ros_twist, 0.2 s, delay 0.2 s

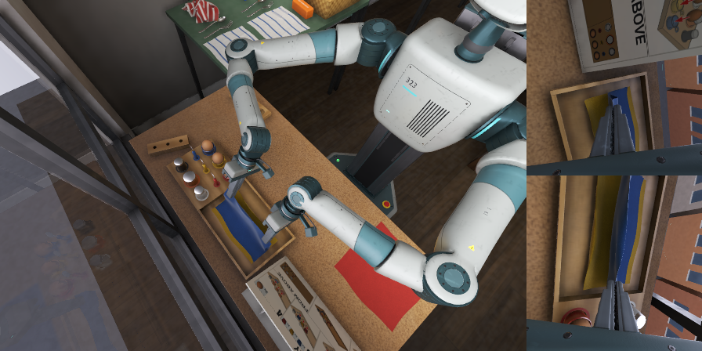R 692 -230 81, 47 -1 -88, 88 -2 47, 2. L 695 -27 80, 47 -2 -88, 88 -3 47, 2. Base. Camera 798 84 892, -27 -33 -91, -77 64 -1

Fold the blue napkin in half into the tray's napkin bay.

right_twist: {linear: {x: -0.041, y: -0.003, z: -0.050}, angular: {x: 0.00, y: 0.00, z: 0.00}}
right_gripper: {position: 0.003}
left_twist: {linear: {x: -0.042, y: 0.004, z: -0.050}, angular: {x: 0.00, y: 0.00, z: 0.00}}
left_gripper: {position: 0.004}
cmd_vel: {linear: {x: 0.000, y: 0.000}, angular: {z: 0.00}}
